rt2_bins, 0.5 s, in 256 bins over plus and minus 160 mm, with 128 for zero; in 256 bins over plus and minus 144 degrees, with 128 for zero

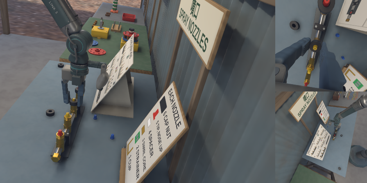R 633 -243 918, 2 1 -100, 96 -26 1, 32. Base. Camera 580 -1077 1460, 29 83 -48, 96 -24 16

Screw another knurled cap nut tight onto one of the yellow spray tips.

0 119 120 128 128 128 77 197 128 128 128
